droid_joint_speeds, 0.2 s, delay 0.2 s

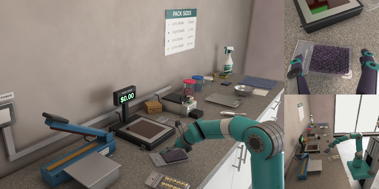R joints 22 4 114 -18 23 96, 474 -186 48, 60 -32 -73, -42 -91 6, 106, tips 0 -70 118, 10 69 120, -10 69 120. Torso joints 412. Camera 17 624 645, 58 -73 -35, -78 -62 0

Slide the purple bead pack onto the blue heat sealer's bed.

[0.24, 0.06, -0.20, 1.10, 0.41, -1.86, 0.00, 0.000, 0.000, 0.000, 0.000, 0.000, 0.000, 0.000, 0.000, 0.000, 0.000]
